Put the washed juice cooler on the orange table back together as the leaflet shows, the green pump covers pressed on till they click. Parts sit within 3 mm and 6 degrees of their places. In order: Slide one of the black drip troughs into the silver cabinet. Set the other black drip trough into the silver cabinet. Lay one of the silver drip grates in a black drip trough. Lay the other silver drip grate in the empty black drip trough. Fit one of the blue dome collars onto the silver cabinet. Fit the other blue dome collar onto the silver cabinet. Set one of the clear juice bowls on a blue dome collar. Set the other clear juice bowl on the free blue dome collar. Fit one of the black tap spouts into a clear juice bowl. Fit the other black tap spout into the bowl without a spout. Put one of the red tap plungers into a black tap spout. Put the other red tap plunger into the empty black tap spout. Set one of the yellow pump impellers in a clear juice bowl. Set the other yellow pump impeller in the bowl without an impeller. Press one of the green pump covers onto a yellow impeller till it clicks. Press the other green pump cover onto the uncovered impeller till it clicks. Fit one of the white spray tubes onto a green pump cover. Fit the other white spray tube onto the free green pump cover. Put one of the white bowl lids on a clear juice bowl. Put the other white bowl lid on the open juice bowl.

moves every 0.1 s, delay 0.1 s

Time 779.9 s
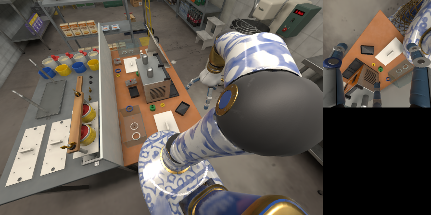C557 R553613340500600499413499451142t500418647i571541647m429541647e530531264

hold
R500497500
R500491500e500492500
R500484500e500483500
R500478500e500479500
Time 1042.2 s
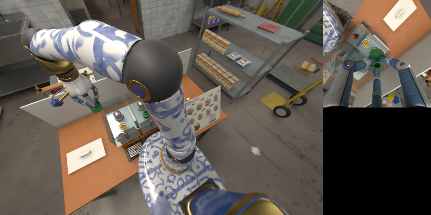C557 R428605320501600498428502569015t500485645i513507646m486508646e498533285

R526515496497466502500
R525525497498467502500
R523535498498468503500
R519544498499474503500
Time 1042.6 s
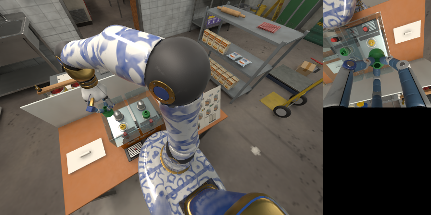C557 R439614318498600494403499524015t500485645i513507646m486508646e507531282

R513549499500483502500
R507542499500491501500
R503528500500497500500
R502514500
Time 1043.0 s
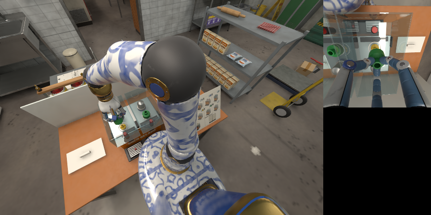C557 R444633318497600492400497502015t500485645i513507646m486508646e506531283

R500503500500500500500
hold
hold
R500509500
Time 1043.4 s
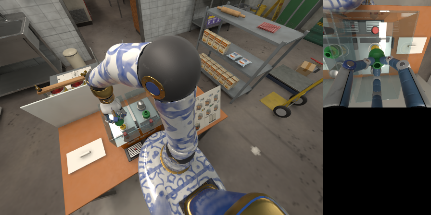C557 R444635318497600492400497502015t500485645i513507646m486508646e504531284

R500519500500500499500
R500522500500500498500
R500521500
R501521500500500499500
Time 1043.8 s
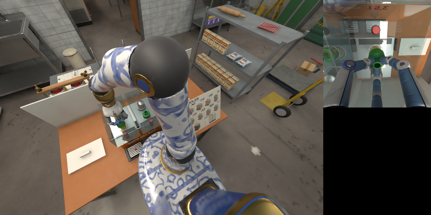C557 R444643318499600492400499502015t500485645i513507646m486508646e500532286

R501520500
R500513500500500499500
R500506500
R500502500t500518490m527486481
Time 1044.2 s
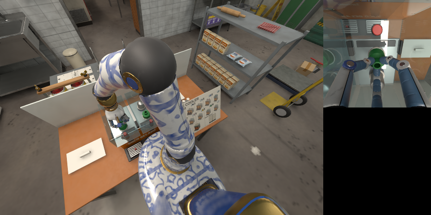C557 R444650317501600491400501502015t500485645i513507646m486508646e495534289

R500502500
R499501501
R499500502
R499500502
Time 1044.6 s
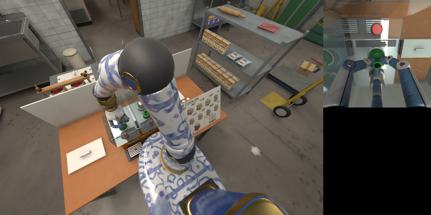C557 R444651318501600491400501502015t500485645i513507646m486508646e495534290

hold
R500500500503500502500
R502501498506499504500
R503502496507500504500
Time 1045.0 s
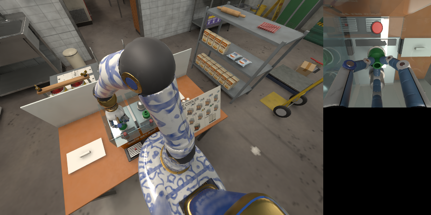C557 R444651318499600494400499501015t500485645i514507646m486508646e495534290

R502502496506500504500
R501501498504500502500
hold
hold
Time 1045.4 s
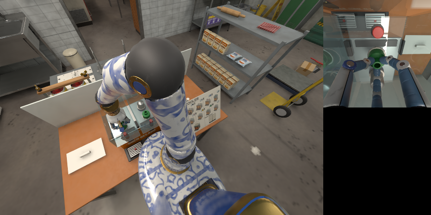C557 R444652317494600502400494501015t500485645i514507646m486508646e498533286

hold
R500504500
R500507500
R500509500
R500512500i474488483m526486482
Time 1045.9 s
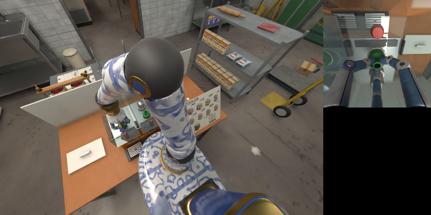C557 R444652317494600502400494501014t500485645i514507646m486508646e498533287

Rt500518490i474486483m525486483
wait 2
R499507500
R499504500
R500500500
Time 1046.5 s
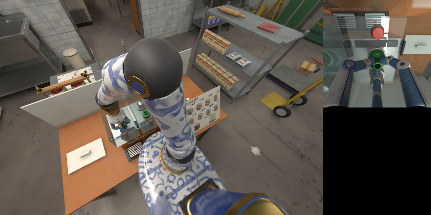C557 R444653317494600502400494501014t500486645i514507645m486508645e497533287

R500497501
hold
R500498500
hold
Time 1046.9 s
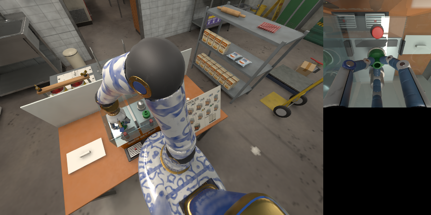C557 R445652317495600502400495501015t500485645i514507646m486508646e498533286

hold
Rt500515492i480489487m520489488
Rt500505498i493496497m507496497
Rt500499500i501500500m499500500
Rt500499500i501501500m499501500
Rt500499499i501501499m499501499
Rt500498499i501501499m499501499
R500500500t500494500i505504500m495503500
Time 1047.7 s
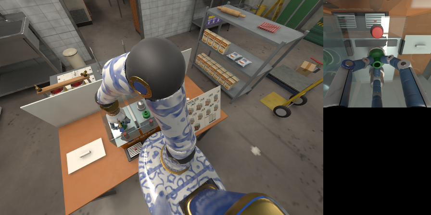C557 R444652317495600502400495501020t500482645i516508646m484509646e499533286

Rt500493501
Rt500496501m496503501
hold
Rt500499500i501501500
hold
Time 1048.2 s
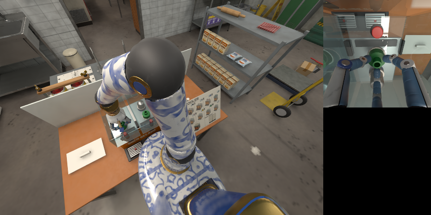C557 R444652317495600502400495501033t500475646i521512646m479512647e499533286

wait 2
R500488500t500501501i499500500m501500500
R500474500t500502499i496498498m504498498
R502461501t500501500i499500500m501500500
R505454504
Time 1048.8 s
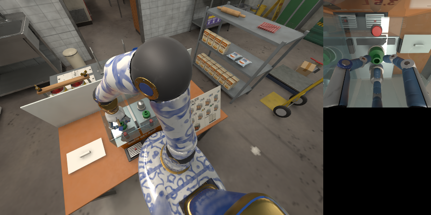C557 R444646317494600502400494501031t500476646i520512646m480512646e502532284

R514451512499501500500m498501501
R525454519499503499500
R535462526498504498500
R541470530498504498500
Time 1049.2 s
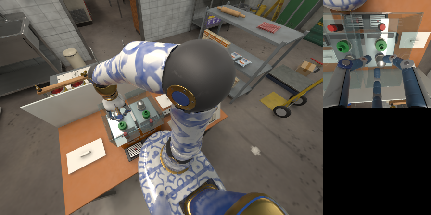C557 R450626322494600502400494503031t500476646i520512646m480512647e515530278

R544478533498504498500
R546484535499504498500
R547488536499505498500
R548492535499505498500
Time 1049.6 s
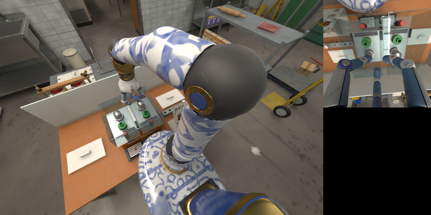C557 R469615335495600499400496509031t500476646i520512646m479512647e521529275

R548495536499505498500
R549497536498505498500
R549499536499504497500
R549501536499504497500
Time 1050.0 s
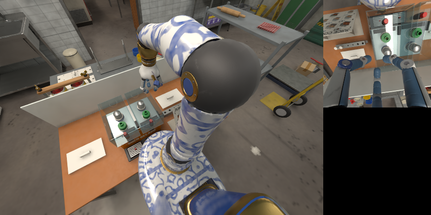C557 R490612350496600496401497516031t500476646i520512646m479512647e520529279

R548505535499505498500
R548509535499505498500
R548513535499504498500
R547517535499504498500e486511540
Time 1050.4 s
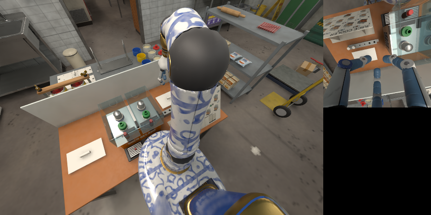C557 R511614365498600494403500523031t500476646i520512646m479512647e514531290

R545524533500505497500
R542530531500504497500
R539536528500503498500
R536542525500503499500
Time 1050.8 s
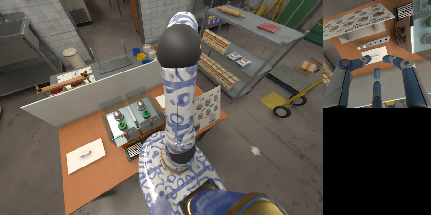C557 R531624379500600492404503529031t500476646i520512646m479512647e510537310

R530548521500503499500
R525552518500503498500
R520555514
R515558510501501499500e504527530
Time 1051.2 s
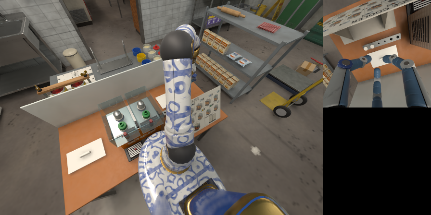C557 R544644388501599490406505533031t500476646i520512646m479512647e512548327

R510559506e503528527
R507560504501501500500e504528525
R504559502
R502555500
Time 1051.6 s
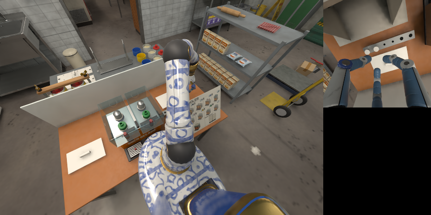C557 R549669392502599489406505534031t500476646i520512646m479512647e515561340

R501543499
R500529499
R500515499
hold
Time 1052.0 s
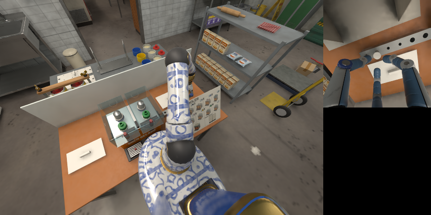C557 R549688392502599490406505534031t500476646i520512646m479512647e517570347

hold
hold
R500510500
R500521500501501500500
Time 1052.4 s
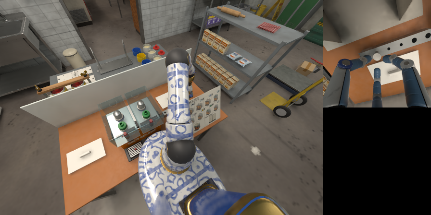C557 R549689391502599490406505534031t500476646i520512646m479512647e517571347

R500525500
R499523500
R500519500
R500514500
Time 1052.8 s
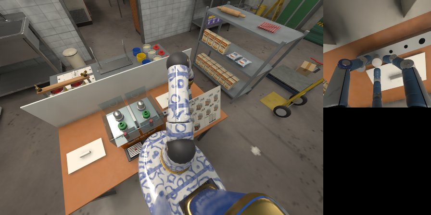C557 R549699391502600491406505535031t500476646i520512646m479512647e518577350

R500507499
hold
R500500500
hold
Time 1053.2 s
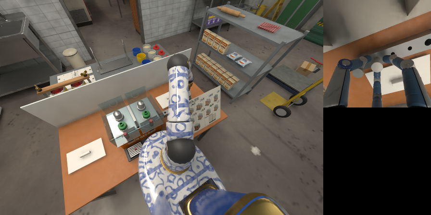C557 R549703391502600491406505535031t500476646i520512646m479512647e519579352

Rt500502500i498498500m502498500
Rt500504500i496497500m504497500
Rt500504500m504497500
Rt500504500i496498500m505498500
Rt500504500i496498500m505498500
Rt500504500i496498500m505498500
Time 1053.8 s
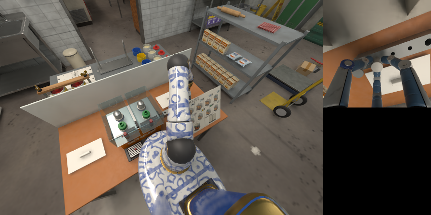C557 R549703391502600491406505535022t500481646i516509646m483509647e519579352

Rt500504500i496497500m505497500
Rt500504500i496497500m505497500
Rt500504500i496497500m505497500
Rt500501500i498499499m502498499
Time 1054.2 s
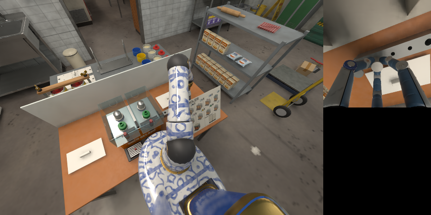C557 R549703391502600491406505535012t500485646i512507647m488507647e519579352

Rt500504498i494497496m506496496
Rt500507496i490494494m510494493
R500498500t500508496i489494494m512493493
R500488500e494493497
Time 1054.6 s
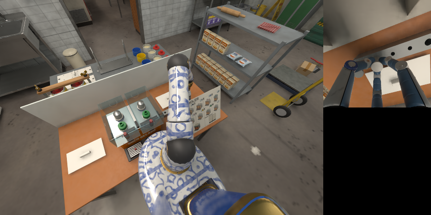C557 R549703391502600491406505535010t500486646i511506646m490506647e519579352

R500477500m511494494
R500470500
R501467500
R501459500
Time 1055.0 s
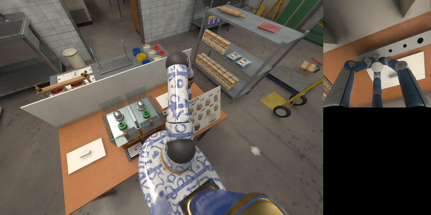C557 R549694392502600491406505535009t500487646i511506646m490506647e517574349

R500450501500501500500
R500444501501501500500
R500441500501501500500e494472476
R498440498500501501500e494474476
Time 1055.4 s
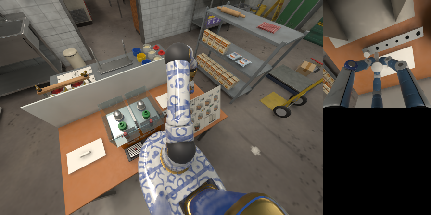C557 R549673392502600493407504536009t500487646i511506646m490506647e516561341

R495440497500501501500
R493441495501501501500
R490442492501502501500
R484444488501502501500
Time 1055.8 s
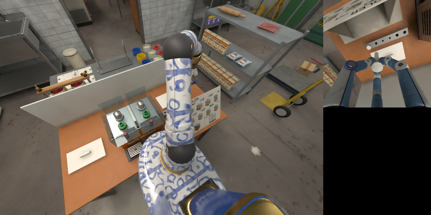C557 R547647391500600495407502538009t500487646i511506646m490506647e514549329

R479446485
R474450481501501501500
R470455478501502501500
R465461474501502501500
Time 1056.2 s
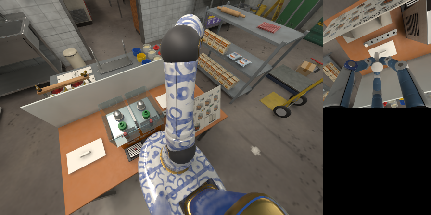C557 R539623384499600498408500540009t500487646i511506646m490506647e512539312

R460466471501502501500
R457472468500502502500
R455479466500502502500
R454485466
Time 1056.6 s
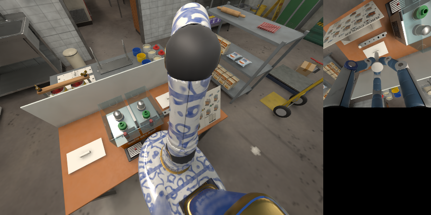C557 R522609372498600500410498543009t500487646i511506646m490506647e515531292

R453489465500501501500
R451494464501501502500
R451497463501501502500
R451500464500501501500
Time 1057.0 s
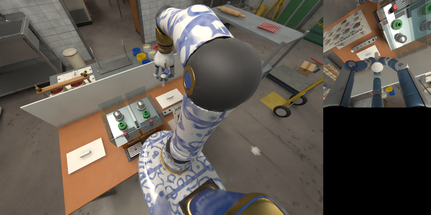C557 R501604357497600503411496545009t500487646i511506646m490506647e522529277

R451502464500502501500
R451504464500502502500
R452505464500501502500
R452507464500501502500
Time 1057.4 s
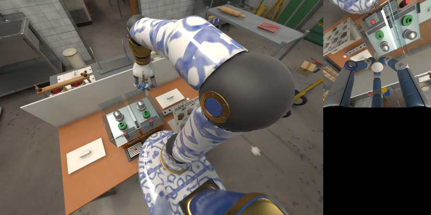C557 R480605341496600504412494547009t500487646i511506646m490506647e526530271

R452511464501501502500
R453515464501501502500
R454520466500501502500
R459528470500501502500
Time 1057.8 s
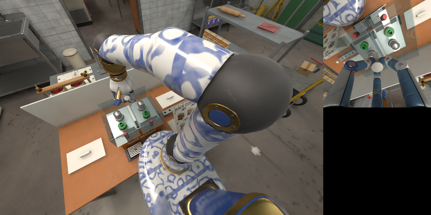C557 R460609326495600507413492548009t500487646i511506646m490506647e524530271

R467535475501501503500i491493494m510494494
R480533484
R491526492500501502500
R496515497
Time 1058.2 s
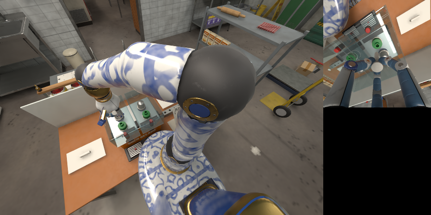C557 R446623316493599508414490549009t500487646i511506646m490506646e517529275

hold
hold
hold
R500508500501500501500
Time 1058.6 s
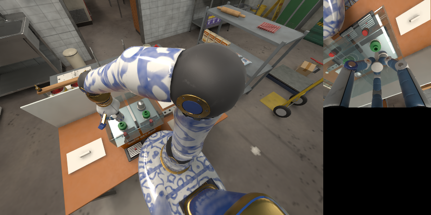C557 R445626315492599508414489550009t500487646i511506646m490506646e515529276

R501516500
R501518500501500502500
R500517500501500502500
R500511500
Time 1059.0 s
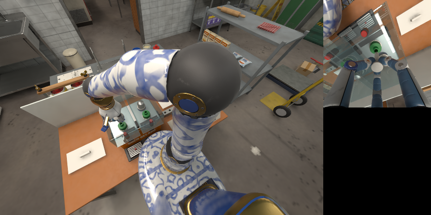C557 R445632315491599510414487550009t500487646i511506646m490506646e514529276

R500505500
R500502500
R500502500
R501501499
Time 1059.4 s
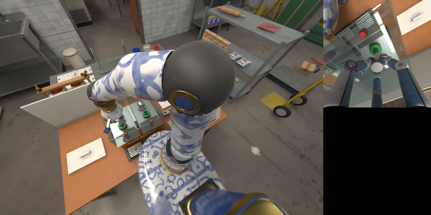C557 R445635315490599510414486550009t500487646i511506646m490506646e513530277

R501500498t500508496i491495495
R501500498
R501500498
R500500501497500498500
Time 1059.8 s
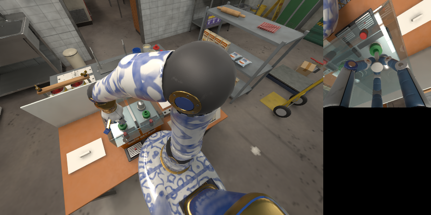C557 R445636315490599510414486550009t500487646i511506646m490506646e513530277

R498501504494500497500
R497502506493500496500
R497502506493500496500
R498504504495500497500
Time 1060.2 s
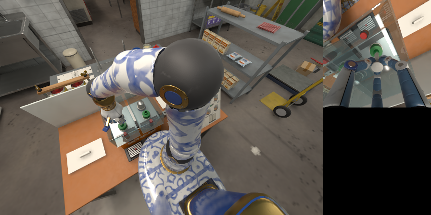C557 R445636315494600503414493551009t500487646i511506646m490506646e509530280

R498507503497500498500
R499508502497500498500
R499507503497500499500
hold
